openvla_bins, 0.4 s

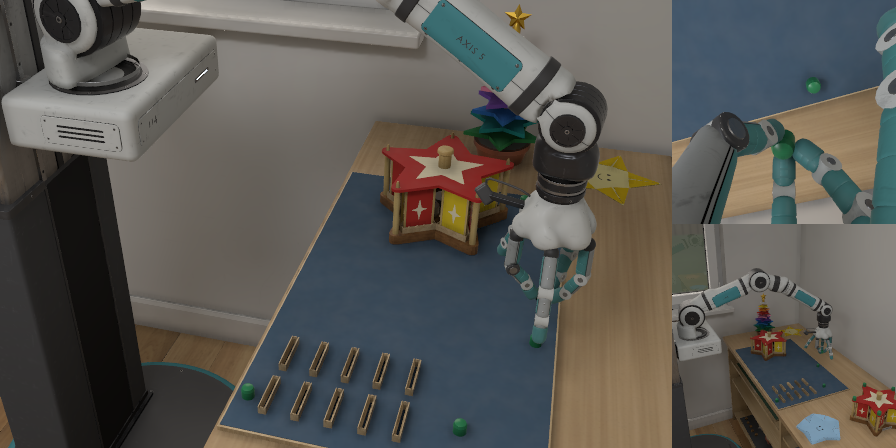R 278 87 1087, 0 84 54, 100 -3 5, 13, tips 0 -14 147, 94 -31 143, 8 12 146, -9 13 147, -92 -30 144. Base. Camera 1561, 0 -84 -54

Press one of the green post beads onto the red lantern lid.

133 75 183 128 128 128 1 128 128 128 128 128 128 128 128 128 128 128 128 130 129 129 128 128 128
